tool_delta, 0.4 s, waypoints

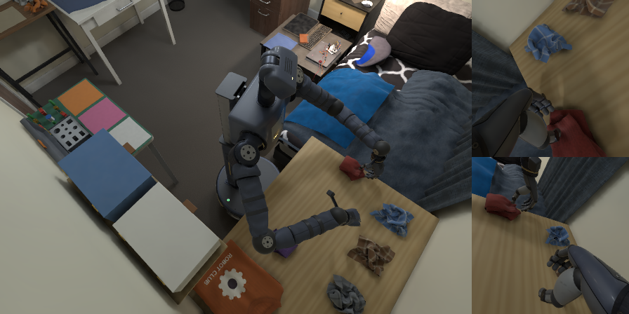R 471 1197 258, 0 100 0, 98 0 20, 45, tips 15 17 125, 21 77 126, 4 77 125, -13 78 122, -28 79 109. L 659 1275 522, -27 93 25, -68 -37 64, 36, tips 15 -22 124, 21 -72 126, 4 -72 125, -13 -72 122, -27 -75 109. Base. Camera 1310, -3 90 44, 100 3 0

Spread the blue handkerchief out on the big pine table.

R500500500500500501501t500499500i500501499m500500500r500500500l500500500 L500485490500500499504t500502500i500498500m500498500r500497500l500497500 B500500500
